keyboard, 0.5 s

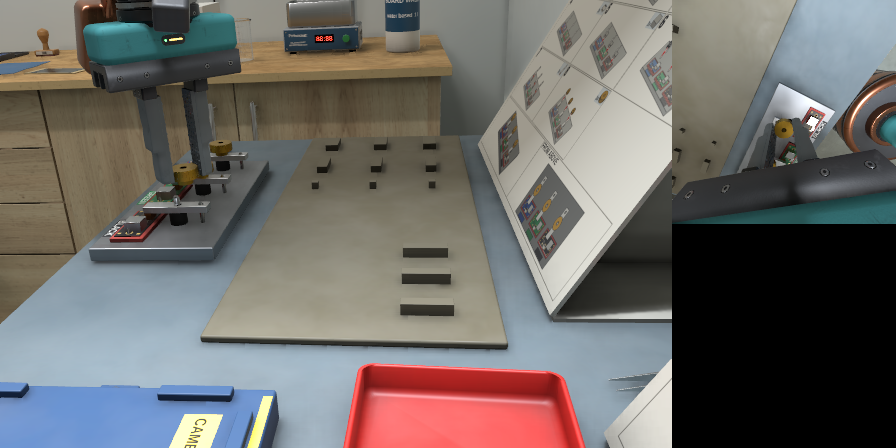R -141 156 525, 1 100 0, -83 1 -56, 24. Camera 230, -2 38 92, 100 5 0

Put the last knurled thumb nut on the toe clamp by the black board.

> a11 f10 w10 q33 x5
